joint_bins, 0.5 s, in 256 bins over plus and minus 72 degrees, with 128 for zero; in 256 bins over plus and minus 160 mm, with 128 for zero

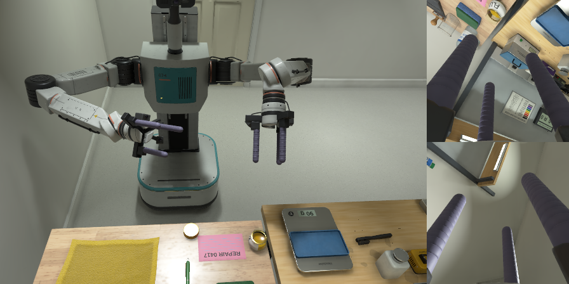R joints 104 49 84 106 125 -22 -22, 721 -14 207, 60 72 34, -74 67 -12, 86. L joints 121 48 87 84 60 81 62, 793 277 180, 76 -8 -64, -44 66 -61, 75. Torso joints 458. Camera 1367 32 777, -73 10 -67, 8 100 5

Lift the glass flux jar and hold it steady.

92 102 140 109 107 64 142 189 118 108 129 103 125 127 159 164 126
